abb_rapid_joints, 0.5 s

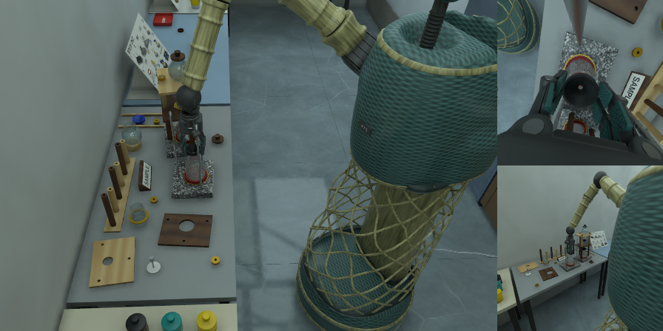R joints 135 28 3 112 -50 -28 -41, 657 -376 918, 0 0 -100, 93 -37 0, 54. Torso joints 716. Base. Camera 993 786 1972, -32 -65 -69, -91 42 2
MoveAbsJ [134.7,28.1,2.6,112.5,-49.6,-28.4,-41.2], vmax, fine, tool0;
g_MoveTo 54.3;
Set_torso [716.2];
Set_base [0.0,0.0,0.0];

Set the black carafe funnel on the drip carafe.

MoveAbsJ [133.0,27.5,2.4,112.3,-50.0,-26.7,-40.6], vmax, fine, tool0;
g_MoveTo 43.3;
